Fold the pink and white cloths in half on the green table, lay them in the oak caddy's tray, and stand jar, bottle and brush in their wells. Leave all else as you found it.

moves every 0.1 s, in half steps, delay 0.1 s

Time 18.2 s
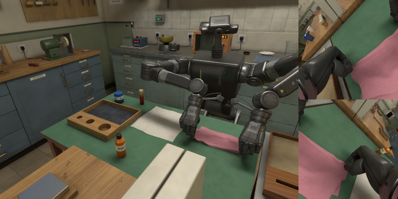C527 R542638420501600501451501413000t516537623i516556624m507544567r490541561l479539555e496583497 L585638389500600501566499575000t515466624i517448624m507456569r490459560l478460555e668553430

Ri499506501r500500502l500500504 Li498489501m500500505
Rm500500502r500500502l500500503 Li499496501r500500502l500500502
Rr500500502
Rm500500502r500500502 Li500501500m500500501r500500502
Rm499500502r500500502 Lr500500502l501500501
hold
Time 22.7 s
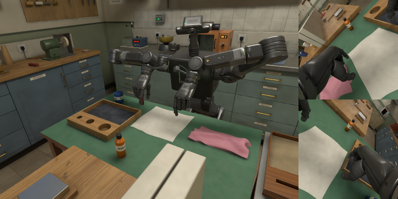C527 R488618476501600501451501413038t515510624i515583625m506543574r490540566l479539560e442575552 L532618445501600500566499575038t515490624i515417625m507456574r490459566l478461560e623550441

R502518502 L502520502
R502542502 L502542502e490530479
R502564502 L502564502e485550467
R502570500 L502568500e483548471
R502562502 L502562502e482536479
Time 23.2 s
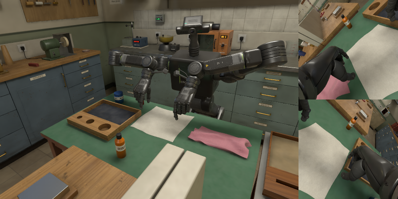C527 R488628476501600501451501413038t515510624i515583625m506543574r490540566l479539560e442581551 L533628445501600500566499576038t515490624i515417625m507456574r490459566l478461560e620558437

R502544504 L502544504
R502520502 L500520504
hold
hold
R500498502
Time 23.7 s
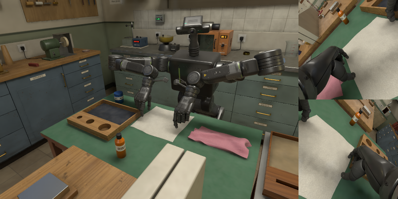C527 R488636476501600501451501413038t515510624i515583625m506543574r490540566l479539560e441584551 L533636445500600500566499576038t515490624i515417625m507456574r490459566l478461560e618561435

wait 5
R502498500 L502500500
hold
L502498502
R502498502
L502498502
hold
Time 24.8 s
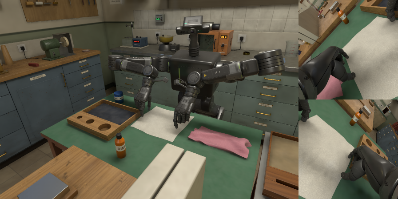C527 R489636476501600501451501413038t515510624i515583625m506543574r490540566l479539560e441584551 L533636445500600500566499576038t515490624i515417625m507456574r490459566l478461560e618561435

R500506500 L502506500
R500522498498500502500 L500520496
R498526498 L500526496
R500518498 L500520498
R500510500500500500500 L502510502
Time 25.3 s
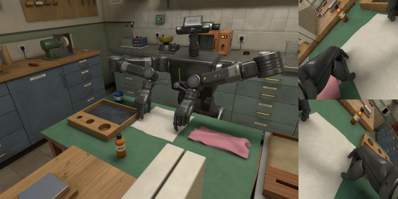C527 R488640475500600500451500413039t515509624i515583625m506543574r490540566l479539560e441586550 L533640444500600500566500575038t515490624i515418625m507456574r490459566l478461560e617563434

R502508502
R500508502 L502508502i499499500
Rt501501501
hold
Lt501501501
Li500499501
hold
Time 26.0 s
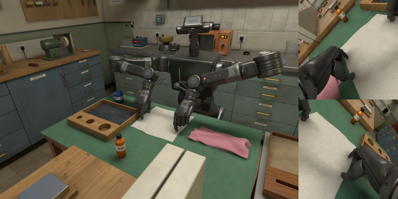C527 R488640476500600500451500413038t515510625i515583625m506543574r490540566l479539560e441587550 L533640444500600500566500575037t514489625i515418626m507456574r490459566l478461560e617563434

Rt501501500
Lt502502500i501498500
R500508502500500500500
Rt501502500i501497500 Lt501499500i500501500
R500508502502500500500t500505500i500495500 Lt501496500i500504500
hold
Ri500495500
Li500504500
hold
Rt501502500i501497500 Lt501498500i501502500
Rt501507500i501493500m500500498r500500499l500501499 Lt501493500i501507500m500500499r500500499l501499498
Rt501512499i501488499m500500497r500500497l501500497 Lt501488499i501511499m500500497r500500497l501500497
Rt501513499i501487499m500500497l501500497 Lt501487499i501513499l501500497
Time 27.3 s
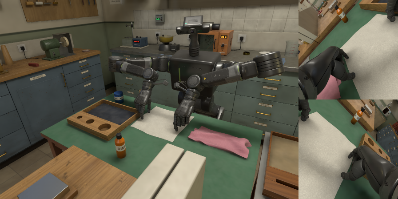C527 R488640475500600501451501413037t515511624i515582625m506543573r490540565l479539559e441587550 L533640444500600500566500575037t514489624i515418626m507456573r490459565l479461558e617563434

Rt501513499i501487499m500500497r500500497l501501497 Lt501487499m500500497r500500497l501500497
Rt501514499i501488499m500500497r500500497l501500497 Lt501486498i501512498m500500497r500500497
Rt501514499i501489499m500500497r500500497l500500498 Lt501486498i501511498m500500497l500500498
Rt501514498m500500497r500500497l500500498 Lt501486498i501510498m500500497r500500497l500500498
Rt501515498i501492499m500500497r500500497l500500498 Lt501486498i500506499m500500497l500500498
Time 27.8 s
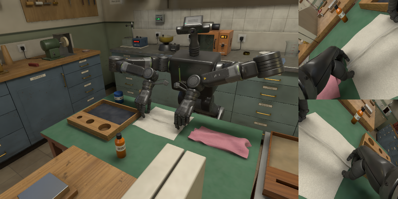C527 R489640476501600501451502413022t515518624i516567624m506543568r490540560l479539554e441587550 L533640445501600501566499575021t514481624i516434623m507456568r490460561l479461555e617563434

Rt501515498i500494499m500500497l500501498 Lt501486499i500504500m500500497r500499497l500499498
Rt501514498i500494499m500500497r500501498l500501498 Li500503500m500500497r500499497l500499498
Rt501514498i500495499 Lt502485498i501503500m500500497
Rt501515498m500501498l500501499 Lt502485497i501504499m500499498r500499498l500499499
Ri500497499r499501499l500501499 Lt502484497m500499498l500499499
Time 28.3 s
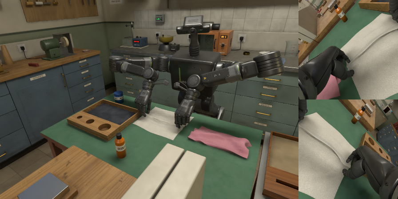C527 R489640476501600502451502413014t514523624i516559623m506544564r491541557l479541552e441587550 L533640445501600501566499575015t514478624i517440623m507456563r490459557l478460552e617563434

Rt501515497i500497499m500502499 Li500503500r500499499l500499499
Ri501497499r499501499l500501499 Lr499498499
Rt502514497r500502499 Lt501489498i500502500
Ri500497500 Lt501488498i500503499
Ri500498500
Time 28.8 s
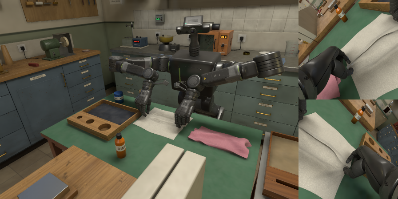C527 R489640476501600502451502413007t515529623i517557622m506545562r490543556l478542551e441587550 L533640445501600501566499575008t515472623i517443623m507455562r490457556l478458551e617563434

Rt501510498i500498500
Rt501511498i500497500 Lt501490498i500502500
Li500502500
Rt501512497i500497499 Lt501489498i500502500
Rt501513497i500497499 Lt501489498i500503500
hold
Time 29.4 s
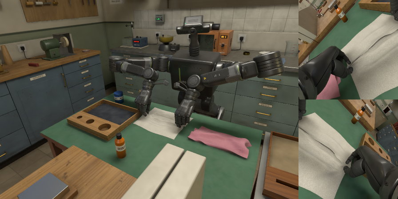C527 R489640476501600501451501413000t515534623i517554622m506545562r490543556l478542551e441587550 L533640445501600501566499575004t515469624i517446622m507455562r489457556l478458551e617563434

Lt501488497i500503499
Ri500497499 Lt501487497i500503499
Rt501508498
L499506494i500502500
hold
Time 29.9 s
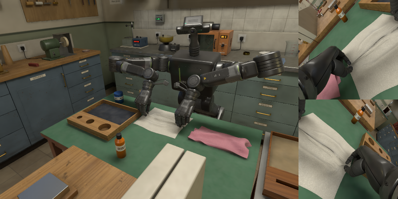C527 R489640476501600501451501413000t515535623i517553622m506545562r490543556l478542551e441587550 L533640445501600501566499575000t515466624i517448622m507455562r489457556l478458551e617563434

Lt501490497i500503499
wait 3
R500488500t502510497i501496499 L500488500t502488496i501505498
R502470502t502511497i501494499 L500470502500498500500t502486496i501506498
R507454505498500500500t501510497i501493498 L503454508
R511448511t501510497i501492497 L509446515i501507498
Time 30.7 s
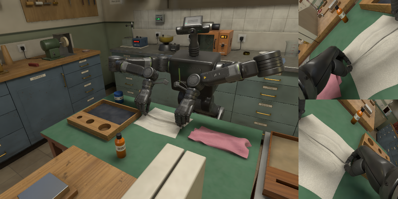C527 R489637476501600502451502413000t515538623i517553623m506545562r490543556l478542551e441584550 L533637445501600501565499576000t515463623i517448623m507455562r489457556l478458551e618560435

R516438519t501511497i501492497 L514438521t502487496i502509497
R518430522 L514432523e526472518
R518426524t501511496 L516428523t502486495e528474520
R518428524t502512496i502490496 L518428524i501510496e528472522
R518428524 L518426524e526470524
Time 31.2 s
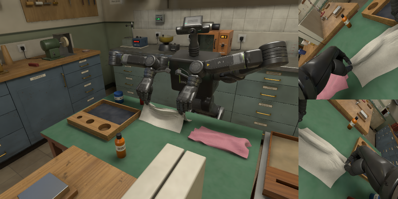C527 R492620481500600501451501413000t515538623i517553623m506545562r490543556l478542551e443575552 L536620450500600500565500576000t515463624i518448623m507455562r489457556l478458551e625552441

R516432523 L516432525e522474522
R509454513t501512496 L507454513
R498484498 L498486498
R484526475 L484528475
R472560458 L472560458
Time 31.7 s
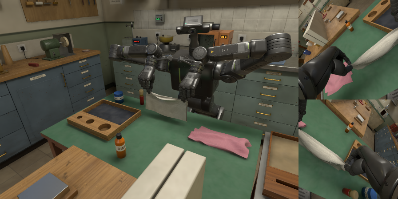C527 R494609483500600501451501413000t515538623i517553624m506545562r490543556l478542551e444571553 L538610452500600500565500576000t515463624i517448623m507455562r489457556l478458551e627549443

R464574451 L463574449
R461574447 L461574447e463542467
R463568449 L465568449
R468564451e499532484 L468564451
R470552458 L472550458
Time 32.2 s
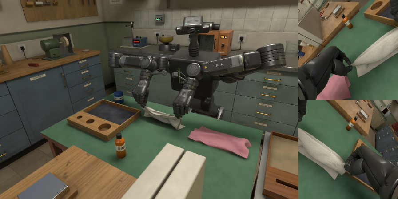C527 R485628470501600501451502413000t515538623i517553624m506545562r490543556l478542551e442582549 L529628439501600501565499576000t515463624i517448623m507455562r489457556l478458551e618559436

R475540464 L475540466
R479532470 L479532470
R482526474i501490496 L482528474
R489516485t501507497i501494498m500499503r500499502l500499501 L491516485t501490497i500505498m500500502r500501502l500501501
Rt500499500i499502501m500500505r500499504l501498506 Lt500499499i499497500m500501504r500502505l501502505
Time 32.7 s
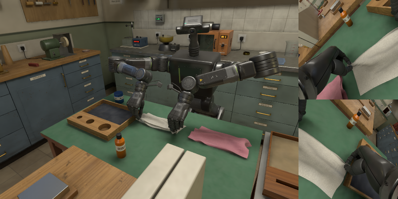C527 R479638461501600501451501413000t515538623i517553624m506545563r490543556l478542551e442587546 L523638430501600501565499576000t515463624i517448623m507455562r489457556l478458551e612563433

Rt500495501i499507502m500499509r500498508 Lt500504501i498492502m499501510r501504507
Rt500494501i499508501m500499505r500499505l501498507 Lt501505501i499491502m500501506r500502507l501501507
Ri499506501m500500503 Lt500505501m500500503
Rm500500502r500500502 L500498500i500498500m500500502r500499503
Lr500500502
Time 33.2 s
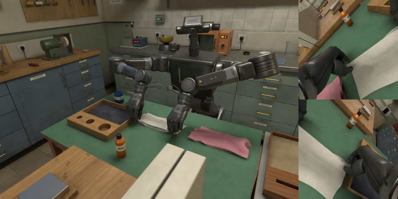C527 R479638461501600501451501413005t515533624i516561625m506544571r490541563l479539559e442587546 L523638430500600501565499576005t515467625i516438625m507456570r490460565l479461559e612563433

Rm500500502r500500502 Lm500500502
Rm500500502 Lm500500502
Ri500499500r500499501 Lm500500502
Rr500499501
R508488497t500494500i500505500 L508488497t500506500i499494500
R519470490t500489500i500512500 L517470492t500512500i499489500
R542458476t500489500 L538460479i499489500
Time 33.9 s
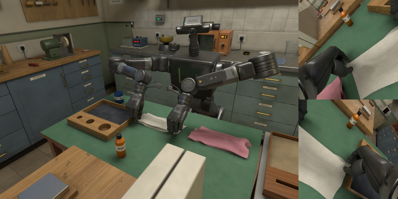C527 R479637461501600501451501413010t515529624i516564626m506544574r490540566l479539559e443585544 L523637429501600501565499576010t515471625i515436625m506456574r490460566l479461559e614562434

R567462460 L561462464e573506506
R584472448 L580472453
R591476444 L590478446502498500500
R593480444 L590482446
R592488446500498500500 L588488450
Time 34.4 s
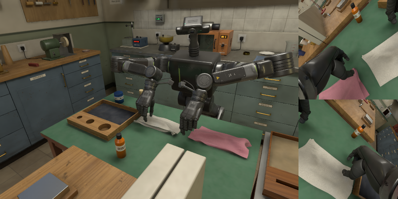C527 R498629449500600501451501413023t515520624i516573626m506544574r490540566l479539559e454580524 L541629419500600501564499576023t515480625i515426625m506456574r490460566l479461559e637565437

R590494446 L586492450
R589496444 L586494448e578542523
R588500446 L586500450e570546524
R584504448 L582504453500498498500e562542525
R578508453 L575506457e550536524
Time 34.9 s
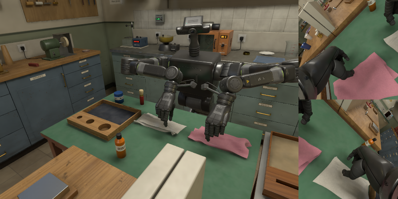C527 R521628434500600502452502412024t515520624i516573626m506544574r490540566l479539559e474579505 L563629405500600501564499577023t515480625i515426625m506456574r490460566l479461559e657575443

R569510460 L565508462
R561514464500498500500 L559512465
R557516465 L557516467
R553516467 L552516471
R546514474 L544514476
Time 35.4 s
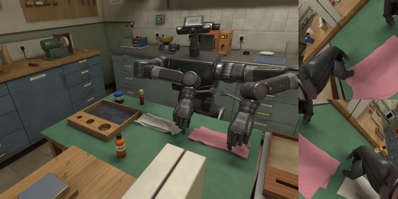C527 R538632423500600502453502412024t515520624i516573626m506544574r490540566l479539559e491582496 L580632395501600502564498577023t515480625i515426625m506456574r490460566l479461559e666583449

R531510483 L529508483
R514504495
hold
L498496504
hold
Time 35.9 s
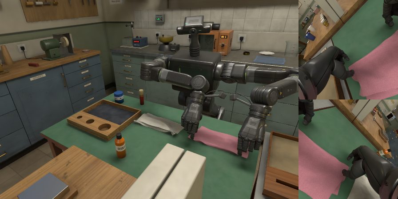C527 R543634420500600502452502412024t515520624i516573626m506544574r490540566l479539559e495583494 L585634392501600501564498577023t515480625i515426625m506456574r490460566l479461559e668585450

hold
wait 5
R498496502 L498496504
L496496504
hold
R498498504
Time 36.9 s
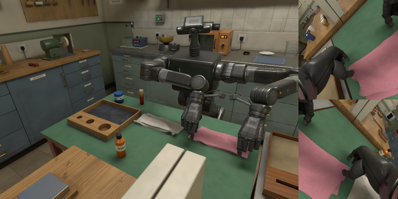C527 R543634419500600502453502412024t515520624i516573626m506544574r490540566l479539559e495583494 L585634392501600501564498577023t515480625i515426625m506456574r490460566l479461559e668584450

hold
hold
R500510504 L501510506502500500500
R501530508500500498500 L503530510
R501538510 L503538510
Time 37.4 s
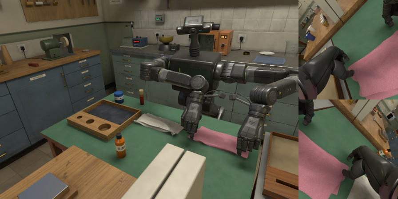C527 R543636420500600502453502412024t515520624i516573626m506544574r490540566l479539559e494584494 L585636392501600502564498577023t515480625i515426625m506456574r490460566l479461559e668585450

R499524508 L501526506
R499508506500498500500 L500510504
R498506504i499500500 L500506504500498498500
Lt501500500
hold
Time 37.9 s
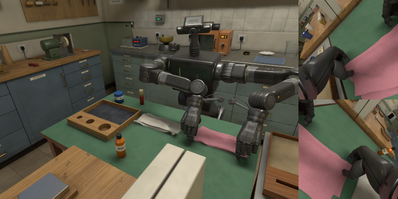C527 R544640421501600501453501411023t515521624i515574626m506544574r490540566l479539559e494586494 L585640393502600502563497577023t514479624i515426625m506456574r490460566l479461559e668585449

Ri499499500 Lt502500500
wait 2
Rt500505501i500494500 L502504504t501495500i500505500
Rt500510500i500488500 L505504506t501489500i500510500
R498504504t500512500i501487500 L507504507502500498500t501489500i500511500
R498504502t500506499i501495499 L507504509t500491500i501512500
Rt500509498i501489497m500499499r500500499l500501499 L507504511t500497499i501507499r500500499
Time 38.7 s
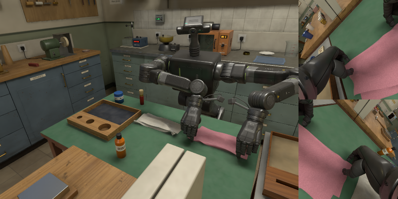C527 R543640421501600501453502412013t515528625i515568627m506544574r490540566l479539559e494586494 L585640393502600502563497577012t515470624i514431626m506457574r490460566l479461559e668586450

Rt501513497i502484496m500500497r500500497l500500497 L509506513t501492498i502513497m500500497r500500497l500500498
Rt501515496i502485496l501500497 L509506513t501487496i503518495l501500497
Rm500500497r500500497l501501497 L509504511m500500497r500500497
Rt501507498i501495498m500500497r500500497l501501498 L505502510m500500497r500500497l501499497
Rm500500497r500500497l500500498 Lm500500497r500500497
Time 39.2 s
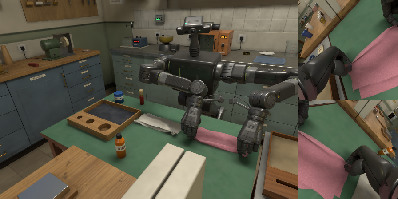C527 R544640421501600502453502412000t515538622i517554623m506544570r490540562l479540556e494586494 L587640395502600503563497577000t516459622i516444623m507456571r490460563l479461557e670587451

R498502504m500500497r500500497l500500498 L500502504i501506498m500500497r500500497l500500498
Rt501507498m500500497r500500497l500500498 Lt500495499i501507498m500500497r500499497l500500498
R498504502i501494498m500500497l500501498 L500504504m500500497l500500498
Rm500500497r500501498l500501498 Lm500500497r500499498l500499498
Rm500500497 Lt500494498i501508497m500500497r500499498l500499498
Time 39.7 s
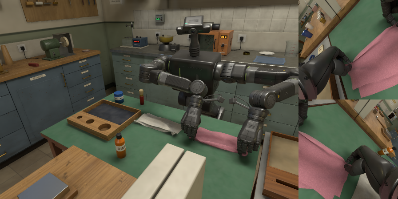C527 R544640421501600502453502412000t516539622i517554623m507544566r491540558l479540553e494586494 L587640396502600502563497577000t516459622i516444624m507456566r490459558l479460553e670587451

Rt501507498m500501498l500501499 L502506504
Rr499501499l500501499 Lm500499498r500499499l500499499
Rm500501499
Rr499501499 Lr499499499
Ri501493498r500502499 Lr499499499
hold
R498500502t501509497i501492497 L500502504t501493498i502510497
R498480502t501511496i501490496 L500482504t501491497i502511496
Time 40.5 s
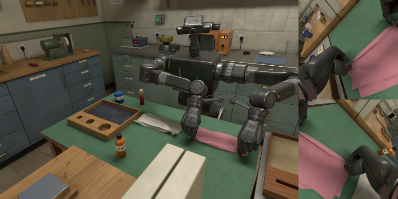C527 R544640421501600502453502412000t516539623i517553623m507545563r490543556l478542551e494586494 L587640396502600502563497577000t516458622i516444624m507455563r490458556l478458551e670587451

R496456504t501512496 L500458504i502512496
R491434509i502490496 L493434509t501490496i502512495
R483426518 L483424518
R467420531i502489496 L465420531t501489496
R452416542 L449416541
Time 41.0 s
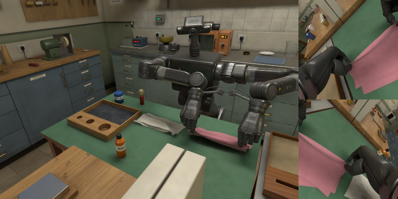C527 R541627423501600502453502412000t516539623i517554624m507545563r490543556l478542551e490578497 L585628398502600503563496577000t516458622i517445624m507455563r490458556l478458551e669583451

R440412551t501512496 L438412548498500500500
R437418556 L434416552e462448483
R431428562i502488495 L427426561
R424442569t501513495 L421444565500500502500i502513495
R416460574 L414460570
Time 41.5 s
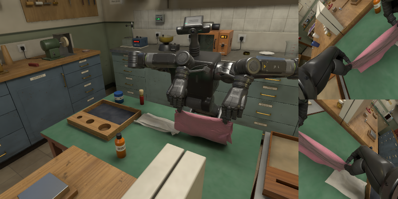C527 R525608436501600501453502412000t515539623i517553624m507545563r490543556l478542551e473568510 L569608410502600502563497577000t516458622i517444624m507455563r490458556l478458551e658568447

R412470576500500500500 L408472572
R412478576 L408478574e423438489
R412480576 L410480574e419444491
R414480576500500502500 L412480572e415446497
R420482571 L418480568498500502500e416448503
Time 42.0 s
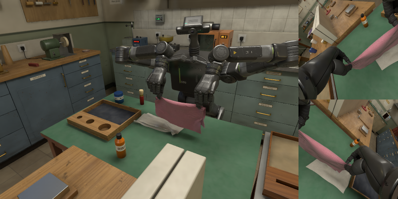C527 R503601455501600501453501412000t515539623i517553624m507545563r490543556l478542551e454568531 L545601429502600502563498577000t516458622i517445624m507455563r490458556l478458551e637551445

R435484558 L433484556e430460506
R456488542 L453488540
R478494522 L476494520
hold
hold
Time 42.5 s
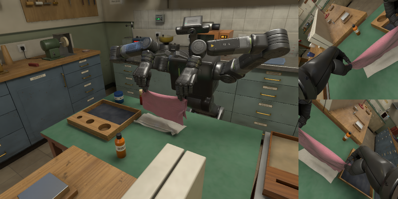C527 R490598466501600501453501412000t515539623i517553624m507545563r490543556l478542551e447570542 L532598439501600501563499577000t516458622i517445624m507455563r490458556l478458551e626545446

hold
hold
hold
hold
R500498502 L502500502
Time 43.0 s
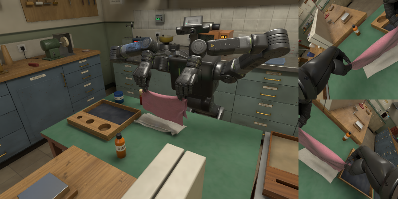C527 R490598466500600501453501412000t515539623i517553624m507545563r490543556l478542551e448570542 L532598439501600501563499577000t516458622i517445624m507455563r490458556l478458551e626545446

hold
hold
hold
hold
B500498500
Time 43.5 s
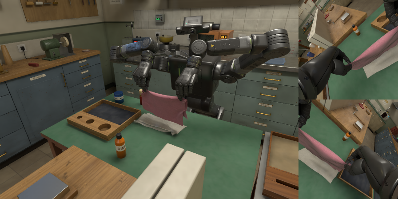C527 R490598466500600501453501412000t515539623i517553624m507545563r490543556l478542551e447570542 L532599439501600501563499577000t516458622i517445624m507455563r490458556l478458551e627545446

B500491500
L500498502 B501479500
B501467500
B501457500
B501449500
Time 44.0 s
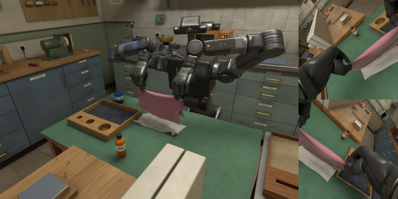C527 R482598471500600501453501412000t516539623i517553624m507545563r490543556l478542551e436570550 L524599444501600501563499577000t516458622i517445624m507455563r490458556l478458551e615545453

B502442500
B502438500
B502436500
B502435500
B502437499
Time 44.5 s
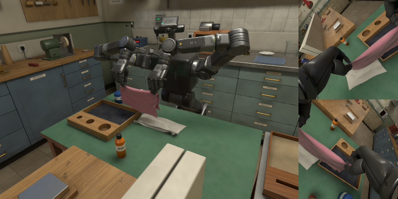C527 R454598489500600501453501412000t515539623i517553624m507545563r490543556l478542551e408570567 L496599462501600501563499577000t516458622i517445624m507455563r490458556l478458551e587545471

B502442499
B502447500
B502455500
B501465500
B501476500
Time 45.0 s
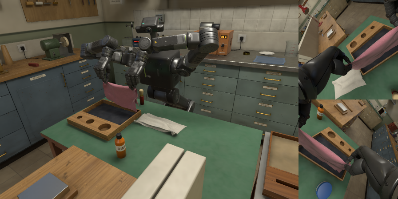C527 R429598505501600501453501412000t515539623i517553624m507545563r490543556l478542551e386570581 L471599478501600501563499577000t516458622i517445624m507455563r490458556l478458551e565545485

B500487500
hold
hold
hold
hold
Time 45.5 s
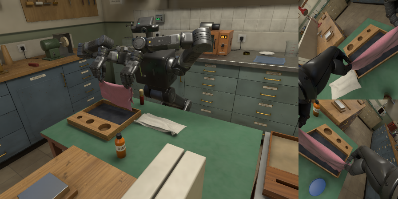C527 R426598507500600501453501412000t515539623i517553624m507545563r490543556l478542551e383570583 L468599480501600501563499577000t516458622i517445624m507455563r490458556l478458551e562545487

hold
hold
hold
hold
hold
